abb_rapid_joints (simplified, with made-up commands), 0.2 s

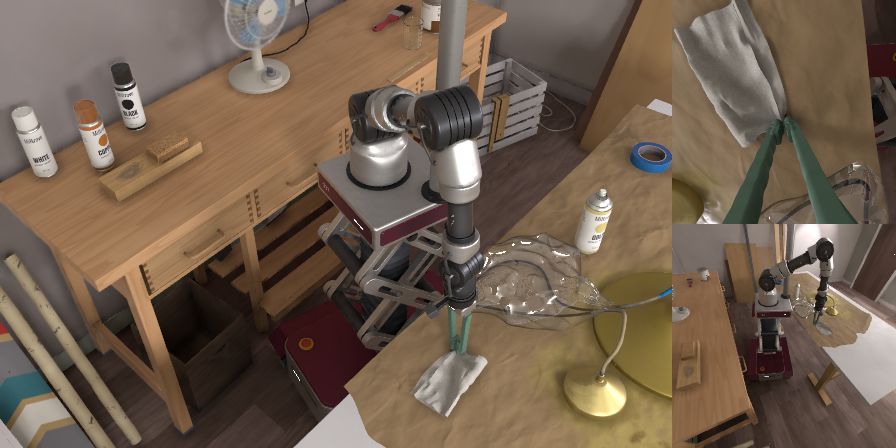R joints -79 53 3 120 -26 3 97, 95 443 778, -2 8 -100, 17 -98 -8, 1. Torso joints 238. Camera 789 1157 2111, -34 -64 -69, -87 50 -3
MoveAbsJ [-79.4,52.5,2.8,119.8,-26.4,3.4,97.4], v10, fine, tool0;
g_MoveTo 1.4;
Set_torso [238.2];

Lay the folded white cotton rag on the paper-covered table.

MoveAbsJ [-79.5,52.0,2.8,120.1,-26.3,3.9,97.4], v20, fine, tool0;
g_MoveTo 0.0;
